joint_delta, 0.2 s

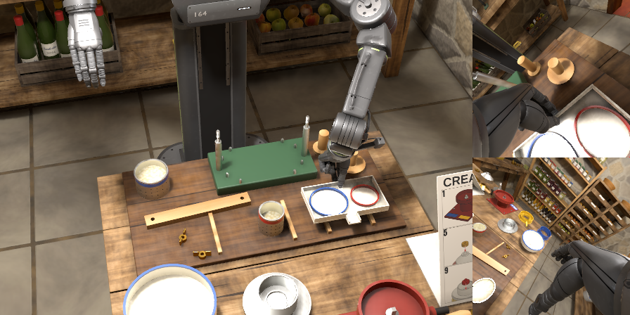R joints 4 128 11 113 113 -54 31, 461 -334 422, 0 0 -100, 100 0 0, 81, tips 13 -10 103, 18 89 104, 3 90 105, -11 90 102, -24 88 86. L joints 90 23 -122 63 116 -74 -148, 570 191 58, 37 0 -93, 93 1 37, 0, tips 12 -33 104, 18 -44 105, 5 -45 105, -8 -33 51, -18 -33 46. Torso joints 681. Base. Camera 1569 -291 1258, -68 15 -72, 22 98 0

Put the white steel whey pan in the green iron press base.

L511507504513499494507500t506469482i498515493m498514493r500500498l500500499 B500500500
